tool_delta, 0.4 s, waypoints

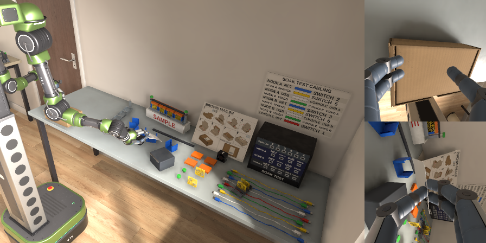R -150 966 1322, 74 29 60, 22 -96 18, 0, tips 0 -4 145, 12 9 146, -12 9 147. L -864 1014 1804, 33 94 -11, 85 -34 -41, 66, tips 0 43 146, 12 -41 147, -12 -40 146. Base. Camera 1143, 4 54 84, 100 -7 0

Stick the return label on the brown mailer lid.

R628540547505507499500t500514492i500489495m500487494 L492504506496494503464t500480500i500519500m500519500 B500500500
